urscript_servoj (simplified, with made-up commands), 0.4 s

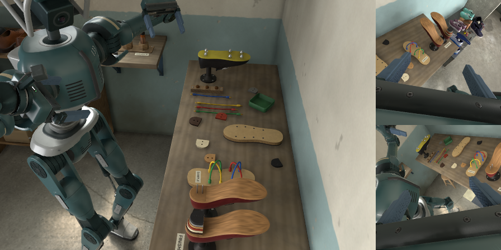R joints 75 82 -26 111 -32 86 -8, 306 -251 1344, 13 86 -50, 89 -32 -33, 110. L joints 94 73 -32 131 -67 87 34, 325 205 1320, 57 -51 -64, -60 -79 9, 98. Torso joints 449. Base. Camera 832 -713 1809, -32 69 -65, 90 43 0
right: servoj([1.3057, 1.4320, -0.4502, 1.9394, -0.5573, 1.5062, -0.1319])
right: rq_move(0)
left: servoj([1.6349, 1.2727, -0.5629, 2.2845, -1.1632, 1.5242, 0.5880])
left: rq_move(27)
set_torso([0.449])
set_base([0.000, 0.000, 0.0000])

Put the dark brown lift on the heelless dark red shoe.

right: servoj([1.3051, 1.4313, -0.4508, 1.9378, -0.5579, 1.5068, -0.1330])
left: servoj([1.3319, 1.6619, -0.6406, 2.4119, -1.1510, 1.2500, 0.3859])
left: rq_move(67)
